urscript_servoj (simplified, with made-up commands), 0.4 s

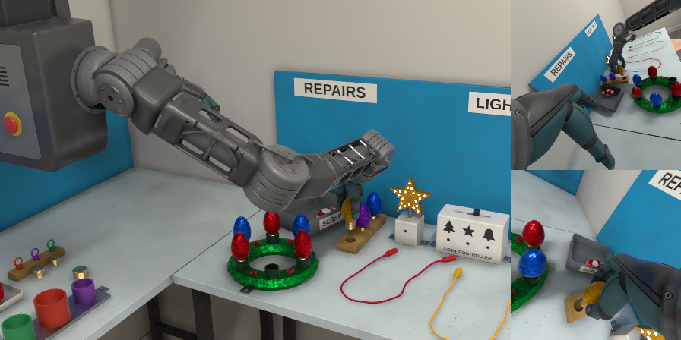R joints 17 53 -15 73 87 -64 -61, 532 -471 924, 0 1 -100, 68 73 0, 36, tips 14 19 124, 24 69 125, 7 71 125, -10 43 56. L joints 51 20 -56 114 47 -82 20, 456 -61 1126, 0 -3 -100, -61 79 -2, 96, tips 15 12 123, 21 -106 124, 4 -106 125, -13 -107 122. Torso joints 478. Camera -809 -1073 1610, 78 51 -36, 53 -85 -6
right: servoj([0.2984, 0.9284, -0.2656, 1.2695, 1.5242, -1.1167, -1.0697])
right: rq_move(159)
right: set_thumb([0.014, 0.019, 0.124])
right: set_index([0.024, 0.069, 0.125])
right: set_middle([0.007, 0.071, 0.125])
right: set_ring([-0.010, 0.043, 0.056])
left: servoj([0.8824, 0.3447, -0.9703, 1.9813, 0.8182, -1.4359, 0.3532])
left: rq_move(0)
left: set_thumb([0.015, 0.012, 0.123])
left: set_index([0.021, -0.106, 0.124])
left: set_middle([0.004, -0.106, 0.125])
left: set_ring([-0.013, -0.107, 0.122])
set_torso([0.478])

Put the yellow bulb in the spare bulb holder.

right: servoj([0.2809, 0.9179, -0.2655, 1.2689, 1.5023, -1.0747, -1.0467])
right: rq_move(200)
right: set_thumb([0.017, 0.038, 0.120])
right: set_index([0.023, 0.061, 0.123])
right: set_middle([0.006, 0.060, 0.121])
